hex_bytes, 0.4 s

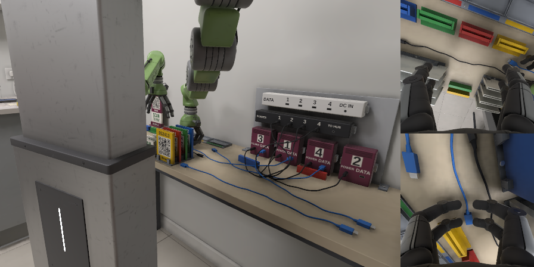R -41 350 1089, -1 100 1, -88 -1 -48, 17, tips 19 -16 131, 18 17 130, -18 17 131, -18 -17 131. L -207 225 1204, 0 100 2, 89 1 -46, 126, tips 18 74 147, 18 -74 147, -18 -74 147, -18 74 147. Base. Camera 367, 1 26 97, 100 -2 0

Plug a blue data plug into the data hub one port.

7EC80B82D80F7EB81CD528007D98008008268058008298028007D87FF800800800800800800000800800800800800800800800800800800800800800800
